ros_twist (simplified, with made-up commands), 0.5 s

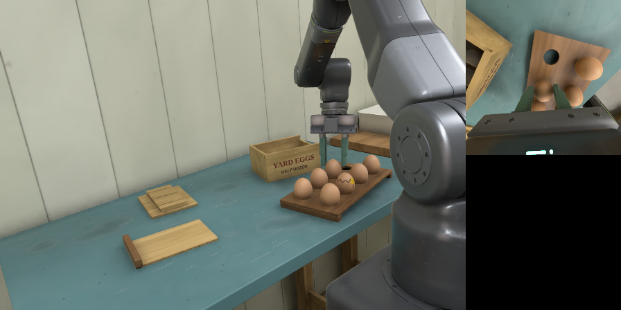R 485 -278 58, -10 17 -98, -88 -48 0, 40. Base. Camera -143 460 405, 79 -53 -30, -59 -80 -11

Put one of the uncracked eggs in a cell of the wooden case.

twist: {linear: {x: 0.002, y: 0.000, z: 0.071}, angular: {x: 0.00, y: 0.00, z: 0.00}}
gripper: {position: 0.038}
cmd_vel: {linear: {x: 0.000, y: 0.000}, angular: {z: 0.000}}
